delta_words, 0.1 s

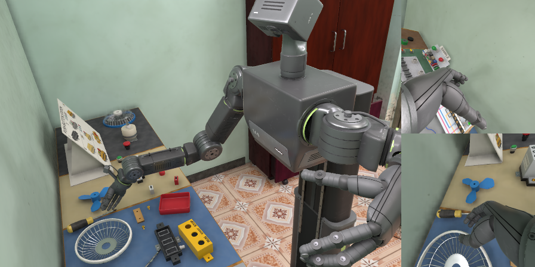R -442 799 909, -52 60 -61, -34 50 79, 24, tips 12 21 104, 18 57 105, 3 58 105, -10 58 102, -23 60 92. L 103 276 281, -92 22 32, 23 -34 91, 81, tips 13 10 103, 18 -89 104, 3 -89 105, -11 -90 102, -24 -88 86. Base. Camera 891, -5 49 87, 100 9 0

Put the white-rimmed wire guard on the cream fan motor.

R left 1 down 4 away 1 tipright 1 open 1t500500500i500500500m500500500r500500500 L right 1 tipaway 0 B500500500
